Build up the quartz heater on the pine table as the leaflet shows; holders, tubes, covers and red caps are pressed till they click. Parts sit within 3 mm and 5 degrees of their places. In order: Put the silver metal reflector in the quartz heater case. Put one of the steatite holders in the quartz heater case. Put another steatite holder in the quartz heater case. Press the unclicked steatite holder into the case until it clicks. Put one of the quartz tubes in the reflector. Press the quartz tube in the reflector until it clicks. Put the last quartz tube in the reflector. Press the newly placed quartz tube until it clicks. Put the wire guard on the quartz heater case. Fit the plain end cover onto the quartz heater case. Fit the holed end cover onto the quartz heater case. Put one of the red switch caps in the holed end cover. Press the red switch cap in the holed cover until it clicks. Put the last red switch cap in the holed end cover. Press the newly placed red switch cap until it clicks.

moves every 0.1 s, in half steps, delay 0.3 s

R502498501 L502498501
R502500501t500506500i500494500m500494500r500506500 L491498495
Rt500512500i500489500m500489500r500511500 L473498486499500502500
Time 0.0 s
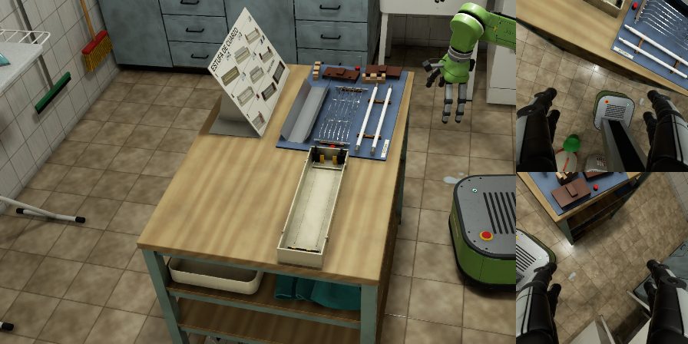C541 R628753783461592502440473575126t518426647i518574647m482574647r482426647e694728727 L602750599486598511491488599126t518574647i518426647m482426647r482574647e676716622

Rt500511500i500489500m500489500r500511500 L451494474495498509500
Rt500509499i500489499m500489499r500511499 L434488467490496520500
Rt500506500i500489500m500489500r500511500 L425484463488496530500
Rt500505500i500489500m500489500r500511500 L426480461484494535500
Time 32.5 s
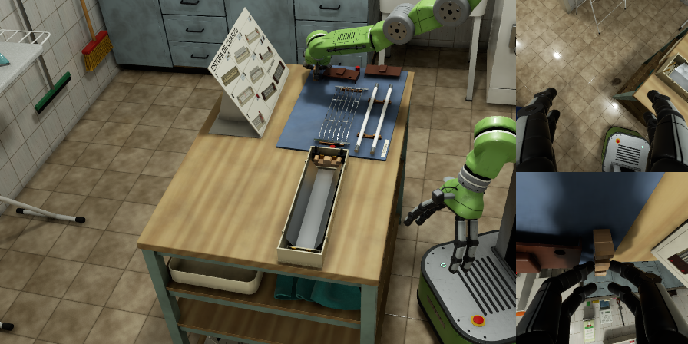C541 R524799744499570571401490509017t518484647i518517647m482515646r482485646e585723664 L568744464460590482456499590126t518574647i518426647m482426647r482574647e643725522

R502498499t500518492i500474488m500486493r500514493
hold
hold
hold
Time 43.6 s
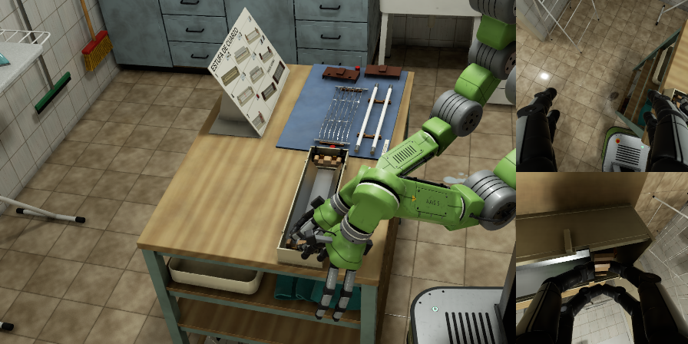C541 R495799524427569498481476405014t518485646i518515646m482506642r482495642e603738568 L506744443456590496487499599126t518574647i518426647m482426647r482574647e595725474

R506520502502500499500
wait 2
R506506502t500514494i500481492m500490495r500510495
R506496502t500505499i500493498m500496499r500504499
R504494501t500499500i500501500m500501500r500499500
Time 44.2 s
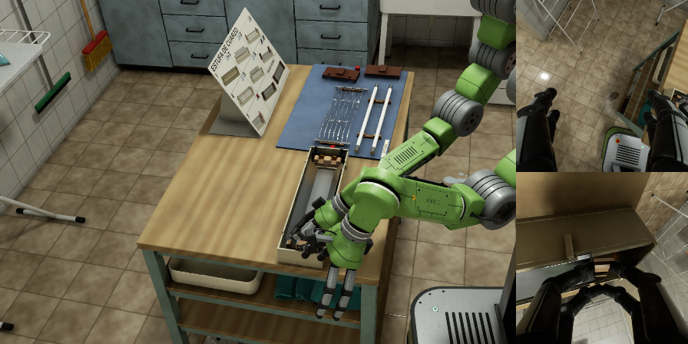C541 R496799524427568497481475405014t518485646i518515646m482506642r482495642e603739568 L506744443456590496487499599126t518574647i518426647m482426647r482574647e595725474

Rt500499500m500501500r500499500
R506494502t500499499i500502499m500502499r500498499
R503494503i500502500m500501500r500499500
R503494503496502501500m500501500r500499500
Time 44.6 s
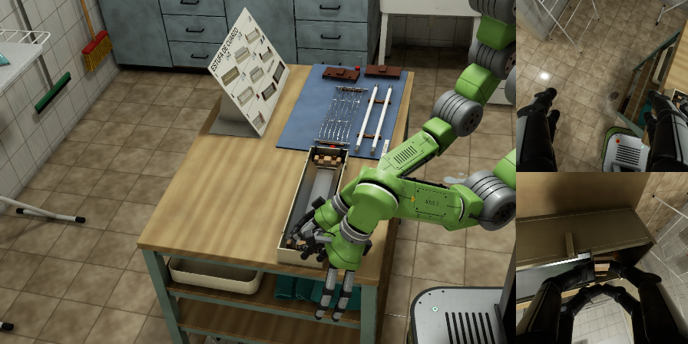C541 R496799524427569498481476405016t518484647i518516647m482506643r482494643e604739568 L506744442456590496487499599126t518574647i518426647m482426647r482574647e595725474

R503494503493504502500
R503492505487506503500
R505490505482508503500t500502500i500498500m500505504r500495504
R505490505484508504500t500504500i500495500m500503504r500497504
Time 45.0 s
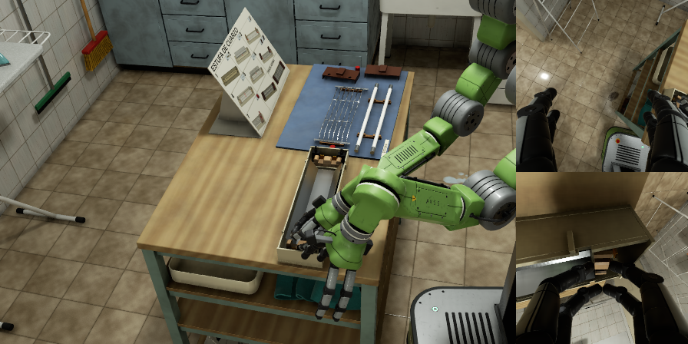C541 R496798524427568497480475405019t518482646i518518646m482508643r482492643e604739568 L506744442456590496487499599126t518574647i518426647m482426647r482574647e595725474

R503490505489506503500t500504500
Rt500505500i500495500m500498501r500502501
Rt500505500i500495500
R502496501t500505498i500491497m500491497r500509497
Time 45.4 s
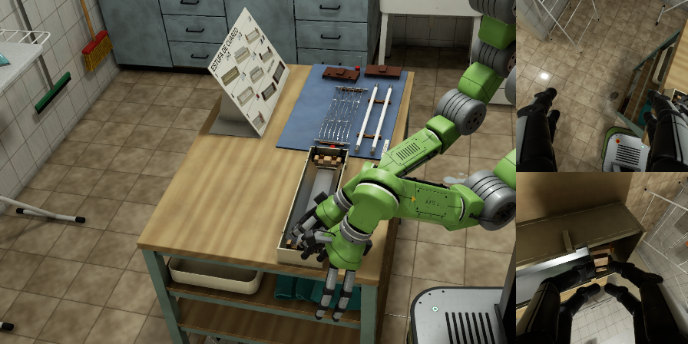C541 R497797525426567494476465409016t518484646i518516647m482512646r482488646e607739570 L506744442456590496487498599126t518574647i518426647m482426647r482574647e595725474

R502492501502500499500t500517491i500474486m500474486r500526486
R501488496509500498500t500524486i500465478m500465477r500535477
R498488491516500496500t500517491i500476485m500473483r500527483
R497492487520500495500t500494502i500506503m500504501r500496501
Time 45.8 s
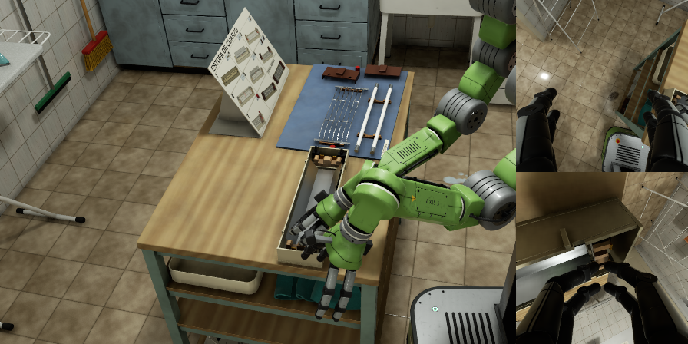C541 R497795525425566494475463410001t518491645i518508645m482507645r482493645e607739570 L506744442456590496487499599126t518574647i518426647m482426647r482574647e595725474

R497498487520500495500t501496501i500503502m500501500r500499500
R500506492514500496500m500501500r500499500
R503514497507500498500t500502499i500497499m500495498r500504498
R503520503t500510496i500487493m500486493r500514493
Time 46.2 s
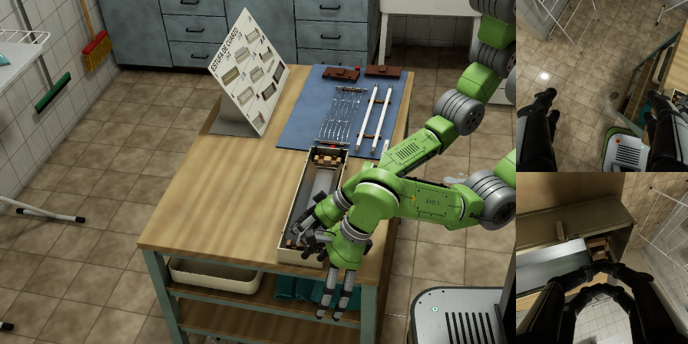C541 R496794523427568500474473407000t518493644i518504643m482505645r482495645e604738567 L506744443456590496487499599126t518574647i518426647m482426647r482574647e595725474

R503522503t500516492i500477486m500476486r500524486
R505530504t501514493i500476486m500476485r500525485
R503536503i500478486r500523485
R503530503t501512494i500478487m500477486r500523486
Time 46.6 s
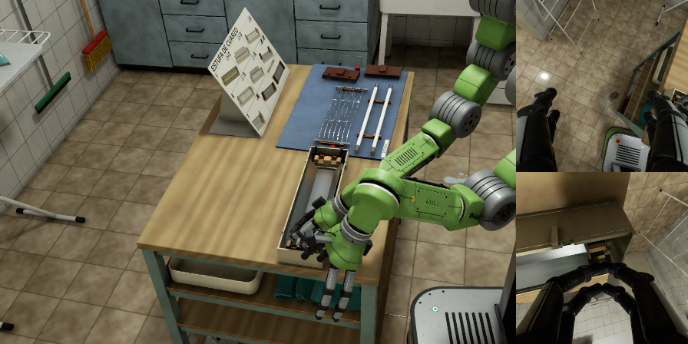C541 R496796522428569505474479406000t518493643i518505644m482506645r482494644e602737565 L506744442456590496487499599126t518574647i518426647m482426647r482574647e595725474

Ri500477487
Rt501514494i500476486m500475485r500525485
Rt501514493i500476485
R503528505m500474484
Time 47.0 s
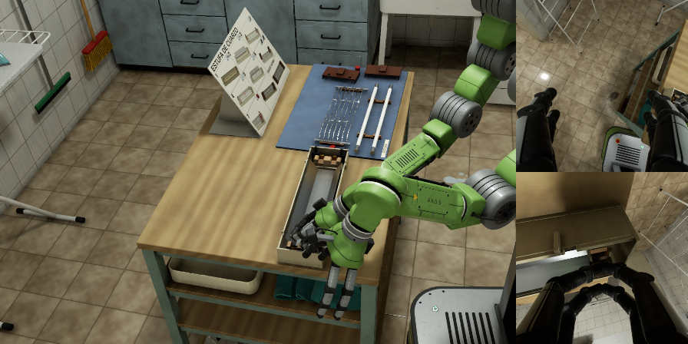C541 R496797522427568505474479406000t517495642i518505643m482505644r482495644e601737564 L507744443456590496487499599126t518574647i518426647m482426647r482574647e595725474

R501514502
R499498502i500476486m500474485
R501488504496500501500t501508497i500484492m500483491r500517491
R502480507489500503500t501497501i500500499m500499499r500501499
R506484514482500505500t501489503i500512502m500511502r500489502
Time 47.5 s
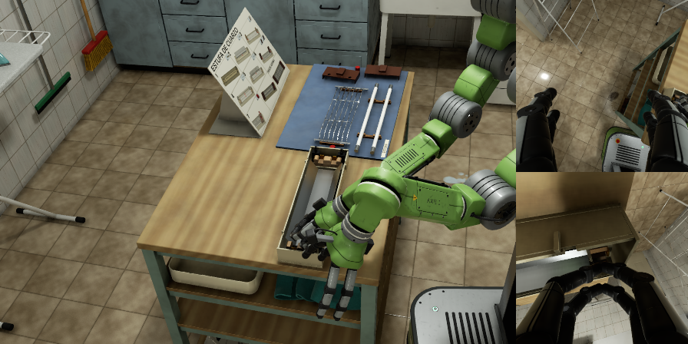C541 R496797522428569505474479406000t517495642i518505643m482505644r482495644e601737564 L506744443456590496487499599126t518574647i518426647m482426647r482574647e595725474

R507492519478500506500t500489503i500513502m500513502r500488502
R506498516481500507500i500511503m500511502r500489502
R504500509488500505500t500496501
hold
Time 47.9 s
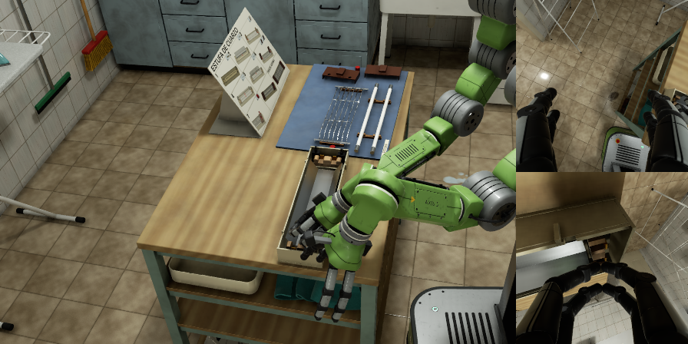C541 R496794524426568497475468409010t518486646i518512645m482512645r482488645e606738569 L506744442456590496487498599126t518574647i518426647m482426647r482574647e595725474

R502504501t500503500i500498500m500498500r500502500
R502506501t500505500i500495500m500496500r500504500
R504506501i500495500m500495500
Rt500505500i500495500m500496500r500504500
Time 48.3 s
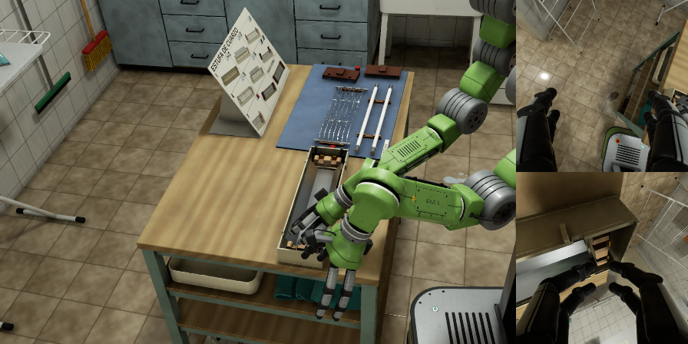C541 R497794525425566493475463411019t518482647i518517647m482518646r482482646e607739571 L506744443456590496487499599126t518574647i518426647m482426647r482574647e595725474

Rt500504500i500496500m500495500r500504500
R499496502r500504500
R500494500502500499500t500506498i500490496m500491497r500509497
R499490496509500496500t500501500i500499500m500499500r500501500
